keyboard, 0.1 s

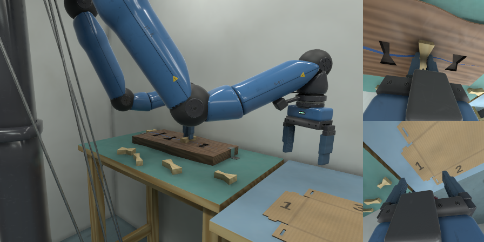R 322 193 595, 0 100 0, 43 0 -90, 94. L 37 288 1132, 0 100 0, 75 0 -66, 21. Base. Camera 352, 0 18 98, 100 -1 0

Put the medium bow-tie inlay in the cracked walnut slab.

L> f3 x20
